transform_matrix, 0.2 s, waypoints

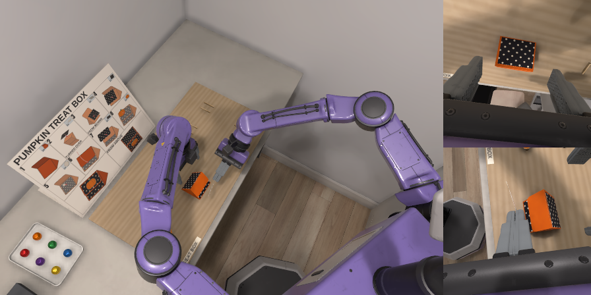R 510 54 114, -20 65 -73, 89 44 14, 0. L 587 126 124, -16 -7 -99, 44 -90 0, 94. Base. Camera 219 327 1074, 34 -32 -88, -56 -83 8
right matrix: -0.416 0.886 -0.203 0.510 0.621 0.440 0.649 0.054 0.665 0.144 -0.733 0.114; gripper: 0.000
left matrix: 0.884 0.441 -0.155 0.587 0.435 -0.897 -0.073 0.126 -0.172 -0.003 -0.985 0.124; gripper: 0.094
base: 0.000 0.000 0.000

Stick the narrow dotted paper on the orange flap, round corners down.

right matrix: -0.434 0.882 -0.184 0.527 0.617 0.440 0.653 0.063 0.656 0.170 -0.735 0.094
left matrix: 0.884 0.441 -0.156 0.585 0.435 -0.897 -0.074 0.126 -0.173 -0.002 -0.985 0.113
